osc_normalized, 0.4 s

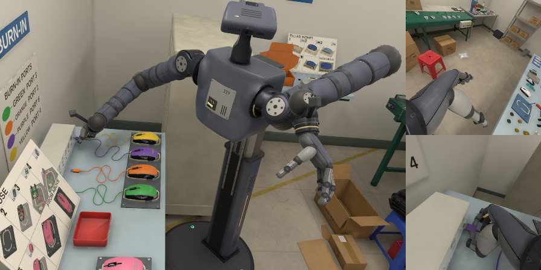R 402 -541 32, 34 -28 -90, -64 -77 0, 5, tips 18 33 106, 19 60 109, 6 45 62, -11 43 56, -22 42 51. L 338 487 466, 74 11 -66, 35 -90 24, 96, tips 15 12 123, 21 -106 124, 4 -106 125, -13 -107 122, -28 -104 102. Base. Camera 1020 749 991, -63 -56 -53, -72 68 14

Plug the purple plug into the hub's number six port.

[0.019, -0.008, -0.001, 0.001, 0.004, -0.042, 1.00, 0.011, 0.056, -0.025, 0.012, -0.050, -0.032, 0.000, 0.000, 0.000, 0.000, 0.000, 0.000, 0.000, 0.000, 0.000, 0.000, 0.000, 0.000, 0.000, 0.000, 0.000, -1.00, 0.000, 0.000, 0.000, 0.000, 0.000, 0.000, 0.000, 0.000, 0.000, 0.000, 0.000, 0.000, 0.000, 0.000, 0.000, -0.001, 0.000, -0.001]
